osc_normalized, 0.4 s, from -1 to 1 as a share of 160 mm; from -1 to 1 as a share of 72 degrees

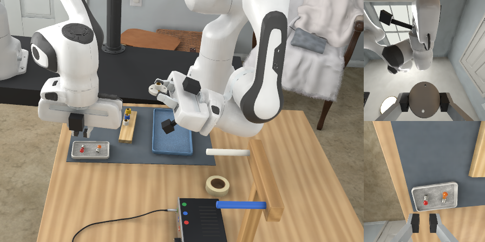R 463 -8 64, -2 -1 -100, 5 100 -1, 15. L 449 185 202, 12 -92 38, 99 13 1, 44. Camera 1365 171 784, -81 7 -59, 0 99 11

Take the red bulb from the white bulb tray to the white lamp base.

[-0.007, 0.028, -0.145, 0.000, 0.000, 0.000, 0.63, 0.000, 0.001, 0.000, 0.000, 0.000, 0.000, 0.16]
